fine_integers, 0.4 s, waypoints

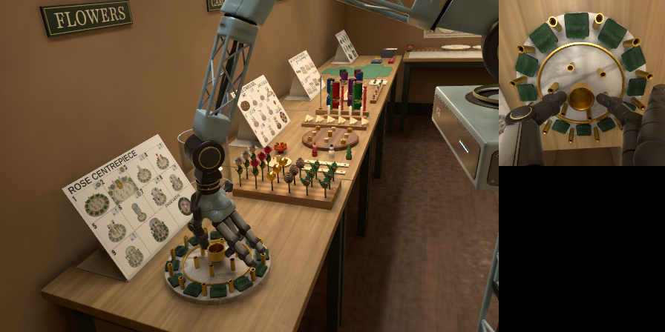R 698 -1 69, 0 -1 -100, -95 32 0, 53, tips 0 -40 176, 30 122 159, 0 37 178, -30 125 157. Camera 377 817 692, 23 -88 -41, -97 -22 -7
69816,-77,6921,18336,-25471,97,5319,0,-3957,17592,3034,12225,15922,0,3692,17770,-3034,12487,15665

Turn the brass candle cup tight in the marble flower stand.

69951,-105,6898,23891,-20435,37,5315,0,-3992,17598,3034,12553,15599,0,3596,17758,-3034,12492,15660
